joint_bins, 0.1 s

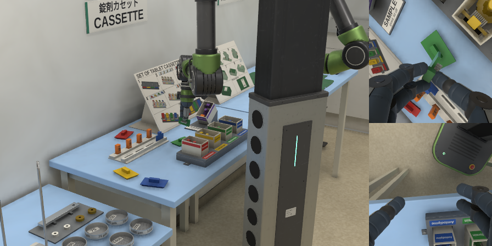R joints -26 -41 123 -40 -82 -88, 221 -229 153, 0 1 -100, -49 87 1, 68, tips 0 -43 145, 12 42 147, -12 42 147. L joints -18 -15 107 -5 -106 -6, 383 135 141, 42 -12 -90, -82 39 -43, 2, tips 0 10 145, 12 -12 147, -12 -7 146. Torso joints 829. Base. Camera -1414 1069 860, 83 -43 -35, -46 -89 0

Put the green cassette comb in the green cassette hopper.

128 128 128 128 128 128 138 128 128 128 128 128 128 128 128 128 125 130 127 145 128 155 0 128 128 128 128 128 128 128 128 128 128 128 128 128
